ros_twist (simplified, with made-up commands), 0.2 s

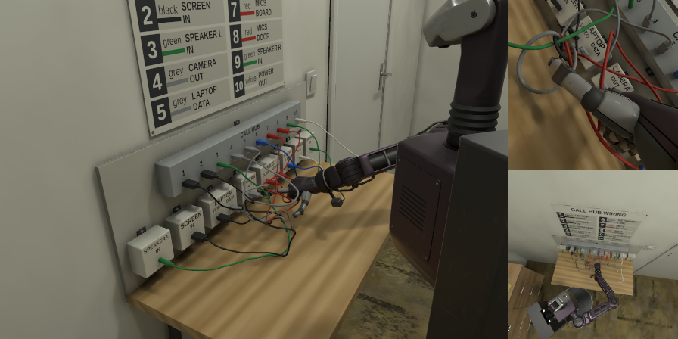R 498 144 888, 38 21 -90, 37 86 35, 30, tips 97 34 43, 22 120 82, 5 34 54, -8 32 50, -18 32 46. Base. Camera -424 430 1422, 90 -18 -40, -21 -98 -5

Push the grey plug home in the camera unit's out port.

twist: {linear: {x: 0.007, y: 0.005, z: -0.001}, angular: {x: 0.00, y: 0.00, z: 0.00}}
gripper: {position: 0.030}
thumb: {thumb_x: 0.000, thumb_y: 0.000, thumb_z: 0.000}
index: {index_x: 0.000, index_y: 0.000, index_z: 0.000}
middle: {middle_x: 0.000, middle_y: 0.000, middle_z: 0.000}
ring: {ring_x: 0.000, ring_y: 0.000, ring_z: 0.000}
little: {little_x: 0.000, little_y: 0.000, little_z: 0.000}
cmd_vel: {linear: {x: 0.000, y: 0.000}, angular: {z: 0.00}}
